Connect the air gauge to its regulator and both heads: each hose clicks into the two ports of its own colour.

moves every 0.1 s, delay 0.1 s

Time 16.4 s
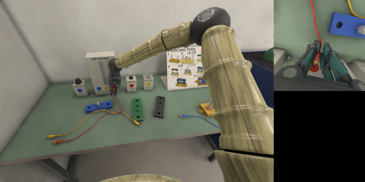C540 R458640413482598508403483485014e561526358

R499499506
R500500505
R499500506
R498500509
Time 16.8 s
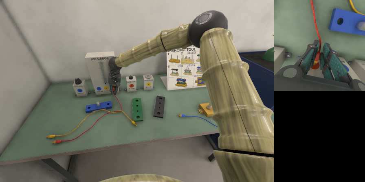C540 R458639415481598508403483485014e561527359

hold
R498501506501500500500
hold
hold
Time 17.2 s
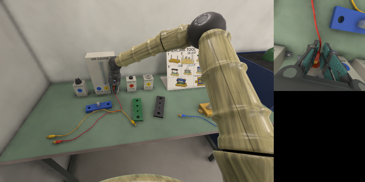C540 R458639416482598507403483485014e560528359

R498500507e501504502
R498500511502500501500e501505502
R498500515503500501500
R497500517
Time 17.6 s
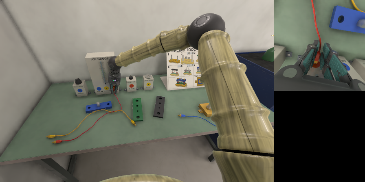C540 R458639417482598507403483486014e560529360

R497500517503500501500
hold
R499502502499500499500
hold
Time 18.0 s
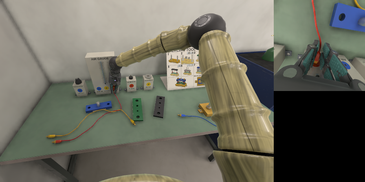C540 R457639418481598507403482485015e561529360

hold
R499503502
hold
R498503504
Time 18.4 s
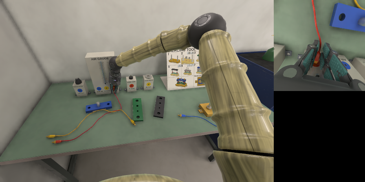C540 R458639418481598508403482485014e561529360

R497503512501500499500
R496503518502500499500
hold
R496503518503500499500
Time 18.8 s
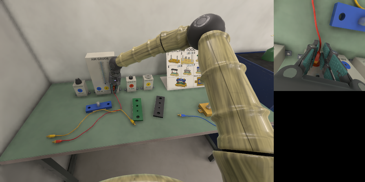C540 R457639419480598508403481486014e560530362

hold
hold
hold
R496503519
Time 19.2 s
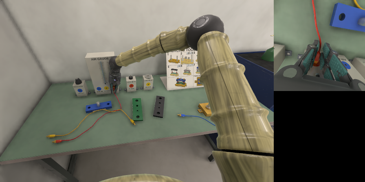C540 R457639419480598507403481486014e560530361

hold
hold
hold
hold
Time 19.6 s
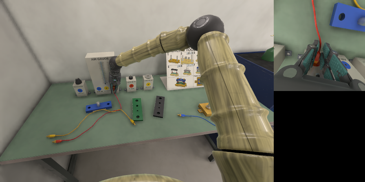C540 R457639419480598507403482486014e560530362

hold
R497503510502500499500
R499503502501500499500e501500500
R499503500500500500500e501500500
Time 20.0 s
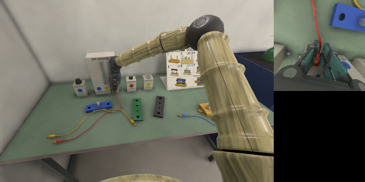C540 R458639418481598507403482486014e561529360

R499503500500500500500e498501501
hold
hold
R499503501500500500519
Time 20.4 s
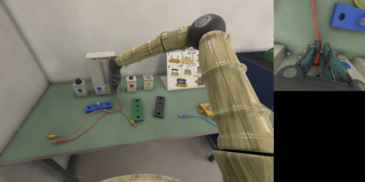C540 R458639418481598507403482486014e561529360

R498503500
hold
hold
R500500500500499499500
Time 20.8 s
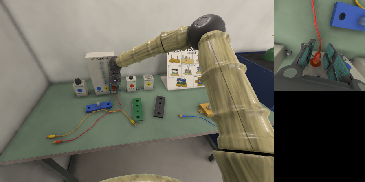C540 R458640418480598507403481486034e561529360

hold
hold
hold
R500495496
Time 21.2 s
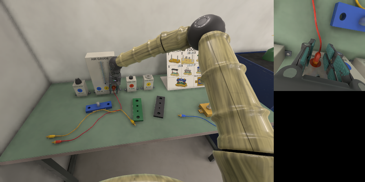C540 R458640418481598507403482485034e561530360

R499489490
R496482479500499500500
R493479470501497500500e502478489
R487481466504492499500e496477488
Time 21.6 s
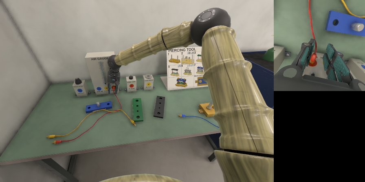C540 R456633410480598508403482483034e562522356

R481486466507488498500e488477488
R478492470510487498500e481476487
R479496475512487498500e477474485
R479498476513487499500e473476485
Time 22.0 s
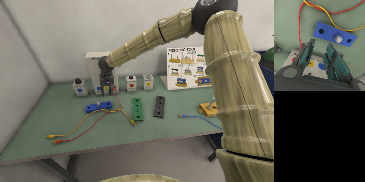C540 R447629396481596518408489463034e554511350

R477498475512486499500e471478485
R474500473509485498500e472486488
R472500472506484497500
R471500471503483497500
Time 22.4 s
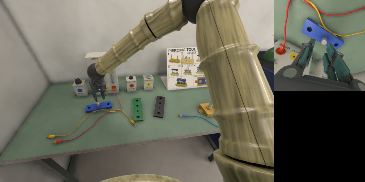C540 R436629385478594528419498442034e542504345

R472500471502482497500
R471500470503482497500e482503500
R471500470503483497500e481503499
R471500470503483497500e480504499
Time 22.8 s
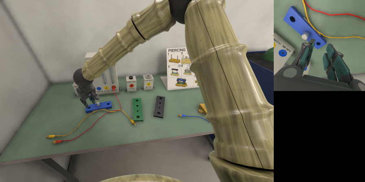C540 R425629373476594526435504424034e536505344

R471500470503482498500
R471500470503482498500
R471501470502483498500
R471503470501483497500e480511501
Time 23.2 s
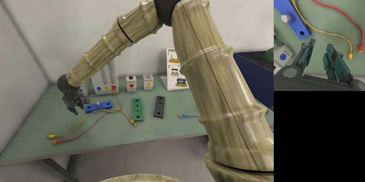C540 R410629359473594523460511409034e524507343

R471504470501482497500e481515504
R473506472499483496500e481520507
R475509472497483495500
R475513473497483495500
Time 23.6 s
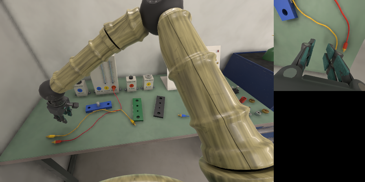C540 R399631348474595516483512402034e517512344

R475516474498484495500
R477518476499488497500
R480518479500491499500e476516498
R486514485501495500500e483511498
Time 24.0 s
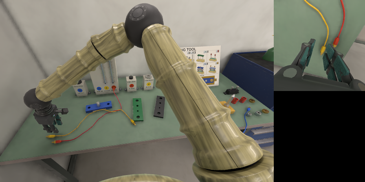C540 R389639337478597508505510401034e506522346

R492509491e489507498
R497504496
hold
hold
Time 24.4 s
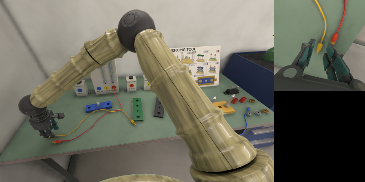C540 R386642333478597509508511401034e500525345

hold
R500503500499500499492
R501508501498500497500
R501513501496501493500
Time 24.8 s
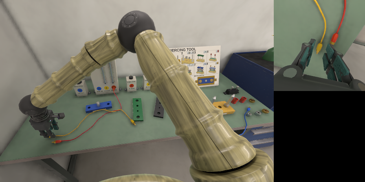C540 R386643334479597508508510401026e500526345

R500516501495502490500
R500518500495501491500
R501517500496501494500
R501513500498500497500
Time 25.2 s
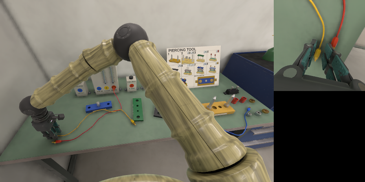C540 R386650334491600501507501400026e496534347

R500508500e497508502
Re500504502
R500503500
hold
hold
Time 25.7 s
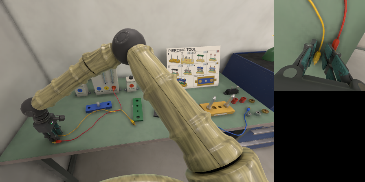C540 R386653334493600500507501400026e494537347

R500503500500500500490
R500503500500500500490
R500503500500500501490
R500503500500500501492
R500503500500500500492
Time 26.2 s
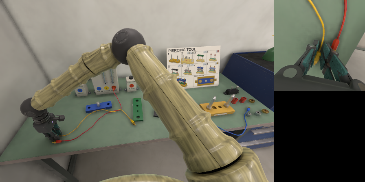C540 R386653334493600500507501400016e494537347

R500503500500500500492
hold
hold
hold
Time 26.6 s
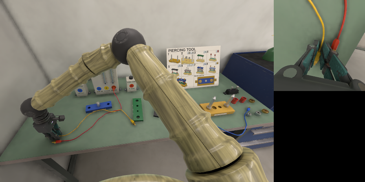C540 R386653334494600500507501400014e494537347

hold
Re503506504
Re507514509
Re508518511
Re508519511
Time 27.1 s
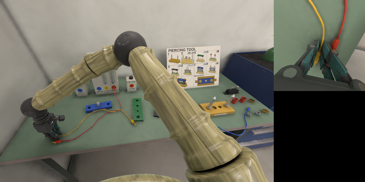C540 R386653334494600500507501400014e495540349

R500500499e507515509
R499495498e504506504
R496485496
R493471491500501500500
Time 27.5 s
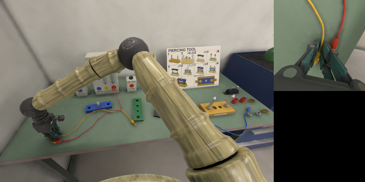C540 R386650333493600500507501400014e498544351

R489462486500503501500e498479491
R484459481501506504500e498475489
R481463478503509507500e495472486
R480472477505509511500e495471484
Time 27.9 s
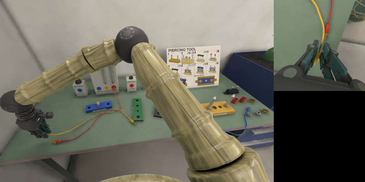C540 R380635327489599502500502400014e496536348

R479482475505509514500e494473483
R477488473504510515500e490475481
R475489475502511513500e486480480
R473487481499512509500e485490484
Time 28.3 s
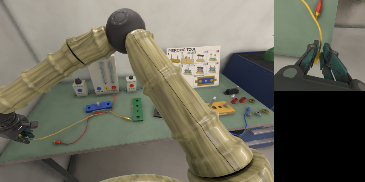C540 R369627315469594513481507402014e491522338

R478483497497512505500e493502496
R494482524496513503500e510504509
R510484543496513502500e523500515
R519485549497513502500e528496515
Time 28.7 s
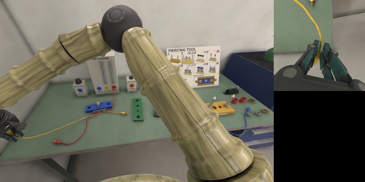C540 R365620319467593515464502407014e491522338

R522489547498513501500e528495513
R525493545498514501500e529494512
R530497543498514501500e530494511
R534499540498513501500e531494511
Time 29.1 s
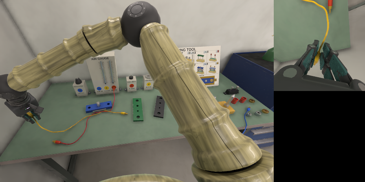C540 R375616340468593518446497416014e504521344

R538502537498513500500e532494510
R539505534498513500500e532494509
R541508532498514500500e533495508
R542508531498514501500e533495507
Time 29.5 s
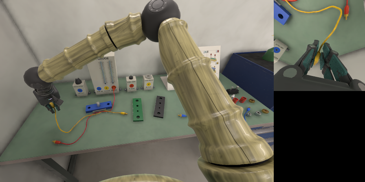C540 R392618356470593521430494428014e518518349

R542508531498513501500e533496506
R541508531498513500500e531497505
R541508530498514500500e531498505
R542508531498514501500e531498504
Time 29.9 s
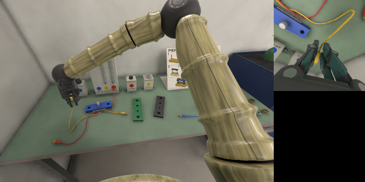C540 R413622371474593524416490447014e536516352

R542508531498513501500e531499504
R542508531498513500500e531502504
R540509531496513500500e530506505
R538511531493513500500e530513508
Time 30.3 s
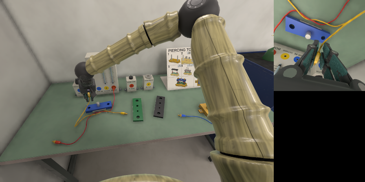C540 R429625383477594525408487463014e547516353

R535514532491512500500e527518510
R531520534493511500500e522522511
R524525533495509500500e514524511
R514526529497506500500e505523510
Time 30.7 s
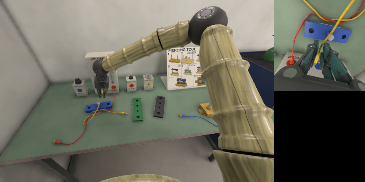C540 R445634399480596517403483483014e560527359

R505522522e499518508
R500515514501501500500e496511505
R499509507
R499504502
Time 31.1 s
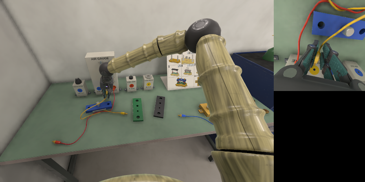C540 R446641406481597517403483486014e560533361

R500501500
hold
hold
hold
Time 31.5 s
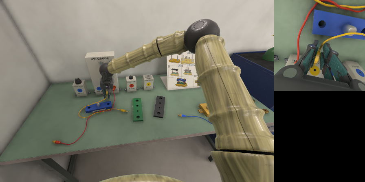C540 R446642407480596518403483486014e559533361

hold
R499499499
hold
hold
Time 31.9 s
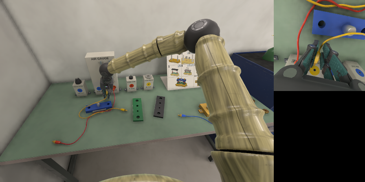C540 R446641406480596518403483486014e559533361

hold
R498498504497500500500
R496496507494500499500
R495496509493499499500
R495496509494499499500
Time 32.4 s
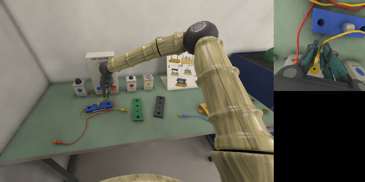C540 R446641408481597513402483487014e559535362

R497497508
R498498506
R499499505
R499500505
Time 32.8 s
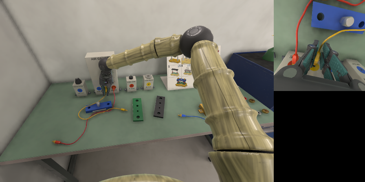C540 R444639412482598507402483487014e557539363

R499500507
R499499508
R499500507
hold
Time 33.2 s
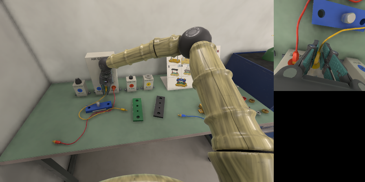C540 R444639414482598507402483487014e556540364

hold
hold
R499500508e501506502
R498500511501500501500
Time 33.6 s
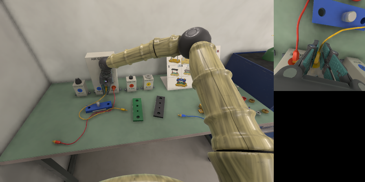C540 R444639414482598507402483487014e556541364

R498501516503500501500
R497501519504500501500
R497500519
R499503503500500500500
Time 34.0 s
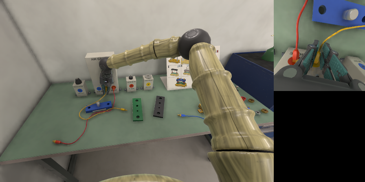C540 R443640416480597510403481486015e556542365

hold
hold
hold
hold
